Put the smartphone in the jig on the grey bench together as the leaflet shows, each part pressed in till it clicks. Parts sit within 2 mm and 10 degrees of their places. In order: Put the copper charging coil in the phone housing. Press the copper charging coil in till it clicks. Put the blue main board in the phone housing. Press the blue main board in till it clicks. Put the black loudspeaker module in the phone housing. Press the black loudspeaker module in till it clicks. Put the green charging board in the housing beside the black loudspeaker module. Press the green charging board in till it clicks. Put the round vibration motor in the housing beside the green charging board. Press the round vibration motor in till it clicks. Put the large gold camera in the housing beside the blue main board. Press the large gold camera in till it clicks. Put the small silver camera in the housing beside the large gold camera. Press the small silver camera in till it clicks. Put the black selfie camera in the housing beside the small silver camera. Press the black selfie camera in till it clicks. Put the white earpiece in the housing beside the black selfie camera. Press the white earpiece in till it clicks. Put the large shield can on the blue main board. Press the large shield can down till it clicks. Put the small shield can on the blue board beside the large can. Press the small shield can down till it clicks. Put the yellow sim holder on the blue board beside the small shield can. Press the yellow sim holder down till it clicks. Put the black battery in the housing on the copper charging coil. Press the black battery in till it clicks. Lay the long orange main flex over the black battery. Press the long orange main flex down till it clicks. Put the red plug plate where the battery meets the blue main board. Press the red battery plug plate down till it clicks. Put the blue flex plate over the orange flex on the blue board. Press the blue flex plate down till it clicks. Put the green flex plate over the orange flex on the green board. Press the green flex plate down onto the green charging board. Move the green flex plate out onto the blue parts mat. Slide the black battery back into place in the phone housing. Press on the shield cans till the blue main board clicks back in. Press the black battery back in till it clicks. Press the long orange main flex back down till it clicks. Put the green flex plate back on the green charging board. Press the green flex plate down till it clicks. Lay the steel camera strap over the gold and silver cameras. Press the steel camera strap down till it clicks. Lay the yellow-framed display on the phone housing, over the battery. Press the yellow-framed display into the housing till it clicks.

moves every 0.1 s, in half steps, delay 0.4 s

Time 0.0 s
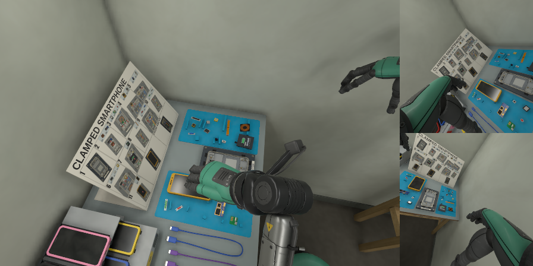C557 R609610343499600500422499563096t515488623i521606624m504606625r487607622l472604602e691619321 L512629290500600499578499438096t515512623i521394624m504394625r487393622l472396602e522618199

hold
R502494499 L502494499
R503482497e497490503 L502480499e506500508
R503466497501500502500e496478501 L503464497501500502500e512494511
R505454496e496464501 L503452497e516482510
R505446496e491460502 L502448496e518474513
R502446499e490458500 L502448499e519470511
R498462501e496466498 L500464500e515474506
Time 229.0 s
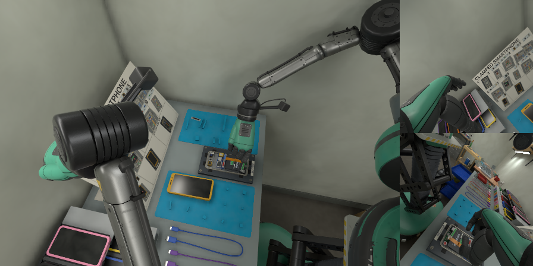C557 R538671337500600500476500403005t518532607i518562608m507543574r490540566l479539559e609578368 L457595288501600499593499464096t515512623i521394624m504394625r487393622l472396602e505595215

R534506529509524492500e566548503
R534510526509526492500e568560499
R528512523509530492500e566568493
R524516519510534494500e560578487
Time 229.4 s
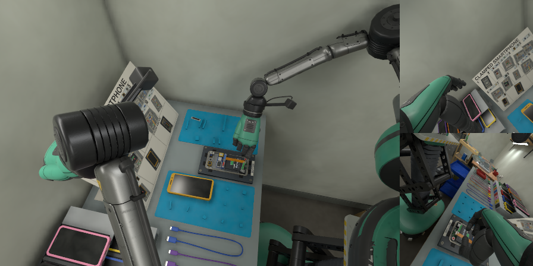C557 R544671342504600502467503406005t518532607i518562608m507543574r490540566l479539559e617582369 L457595288501600499593499464096t515512623i521394624m504394625r487393622l472396602e505595215

R513516515512538495500e557590479
R504516510511542498500e548594473
R493516504508544501500e535602467
R482512500508548503500e524604460
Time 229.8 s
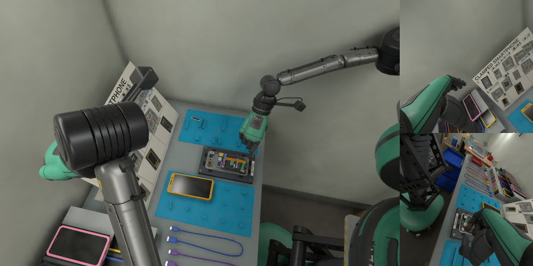C557 R550674347511599507448511415005t518532607i518562608m507543574r490540566l479539559e631594369 L457595288501600499593499464096t515512623i521394624m504394625r487393622l472396602e505595215

R470506497508550506500e510602457
R463500495505550509500e499596453
R459494493504550510500e489590451
R457488490501548513500e480582451
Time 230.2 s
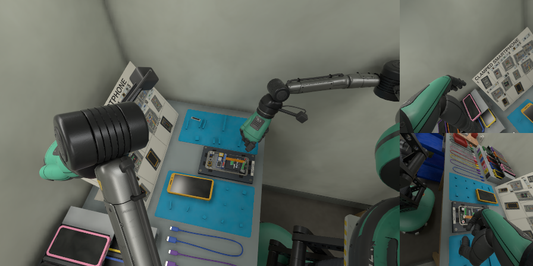C557 R550677349514599509425516436005t518532607i518562608m507543574r490540566l479539559e642614363 L457595288501600499593499464096t515512623i521394624m504394625r487393622l472396602e505595215

R457484490499546514500e476574452
R461480492498540513500e473562457
R465480494496536511500e473548463
R471482494496530511500e477538467
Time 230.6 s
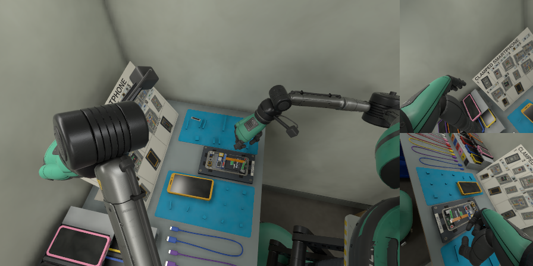C557 R542677347511599506406512467005t518532607i518562608m507543574r490540566l479539559e642635353 L457595288501600499593499464096t515512623i521394624m504394625r487393622l472396602e505595215

R479484494497522508500e483528475
R488490495500514506500e488518484
R494494500e493508493
hold
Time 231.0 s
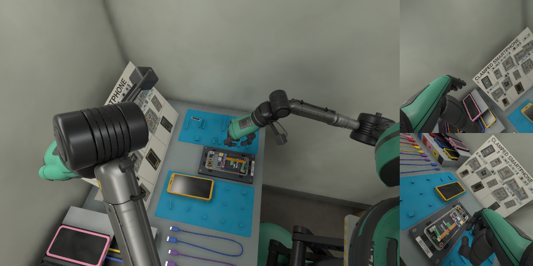C557 R534673345503600501400503495005t518532607i518562608m507543574r490540566l479539559e637649344 L457595288501600499593499464096t515512623i521394624m504394625r487393622l472396602e505595215

R500500500
hold
hold
R506504495500506500500
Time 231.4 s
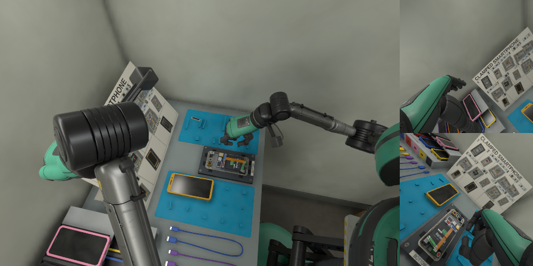C557 R531671345500600500400500504005t518532607i518562608m507543574r490540566l479539559e634653340 L457595288501600499593499464096t515512623i521394624m504394625r487393622l472396602e505595215

R511512488501514499500
R518522478503522497500
R523528472506528498500
R525530468506532498500
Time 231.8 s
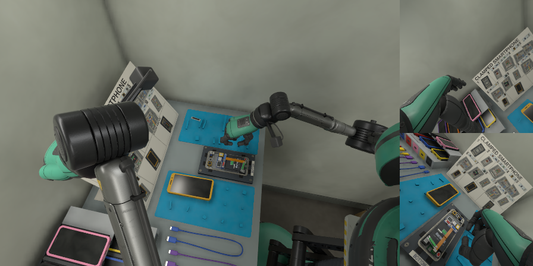C557 R531671345500600500400500504005t518532607i518562608m507543574r490540566l479539559e634653340 L457595288501600499593499464096t515512623i521394624m504394625r487393622l472396602e505595215

R525530468506532498500
R523526472503528497500
R519522476503524497500
R511516485503516497500
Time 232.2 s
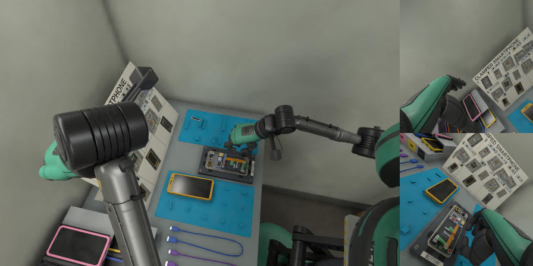C557 R535676340502600503402501522005t518532607i518562608m507543574r490540566l479539559e637655335 L457595288501600499593499464096t515512623i521394624m504394625r487393622l472396602e505595215

R506510492501510499500
hold
R501500499
hold
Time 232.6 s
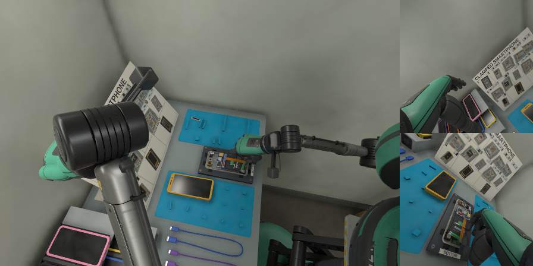C557 R539681334504600505409502541005t518532607i518562608m507543574r490540566l479539559e641658328 L457595288501600499593499464096t515512623i521394624m504394625r487393622l472396602e505595215

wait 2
R499514496503500500500
R498530491504500499500
R498530491
R497520497
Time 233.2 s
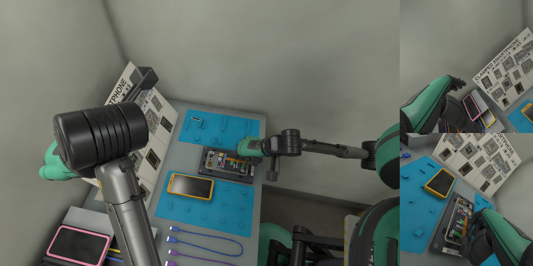C557 R540682334505600505410502543005t518532607i518562608m507543574r490540566l479539559e642659326 L457595288501600499593499464096t515512623i521394624m504394625r487393622l472396602e505595215

hold
R501502501
hold
Rt500505500i501495500
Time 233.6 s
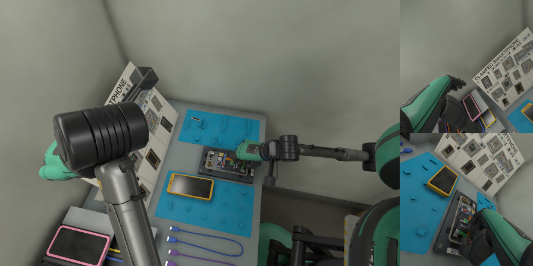C557 R540687333505600507410502543005t518532607i518562608m507543574r490540566l479539559e642659325 L457595288501600499593499464096t515512623i521394624m504394625r487393622l472396602e505595215

hold
Ri501495500
Ri501495500
Ri500495500
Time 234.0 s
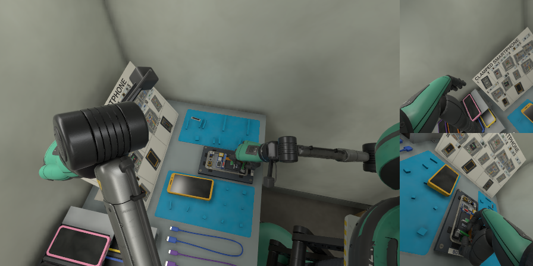C557 R540688333505600507410502543005t518532607i518562608m507543574r490540566l479539559e642659324 L457595288501600499593499464096t515512623i521394624m504394625r487393622l472396602e505595215

Rt499501499i500495499
Rt500502499i500499499
Rt500501498i500497498
Rt501503498i501496498m500500497r500501498l500500498
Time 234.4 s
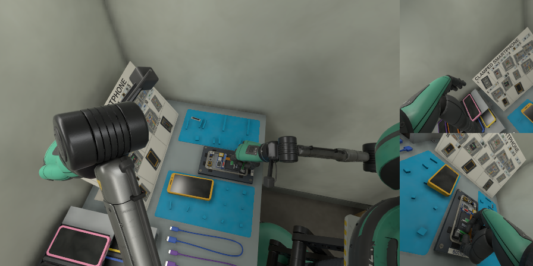C557 R540688333505600507410502543000t518537607i519556608m507543574r490540566l479539559e642659325 L457595288501600499593499464096t515512623i521394624m504394625r487393622l472396602e505595215

Rr500500497l501500497
R500496500i501496498m500500497r500500497
R500490500m500500497r500500497l501501497
R498486507m500500497r500500497
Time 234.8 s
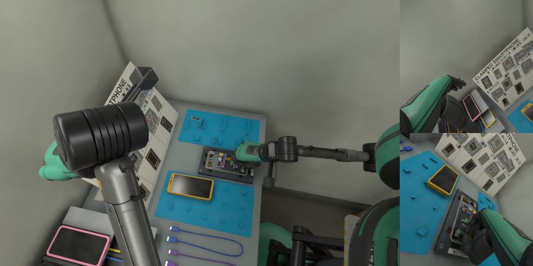C557 R540688333505600507410502543000t518538606i519553608m507543574r490540566l479539559e642659325 L457595288501600499593499464096t515512623i521394624m504394625r487393622l472396602e505595215

R493484519499500501500m500500497r500500497l500500498
R485486540497500503500m500500497r500501497l500500498
R478492560494500505500
R476498572494498505500
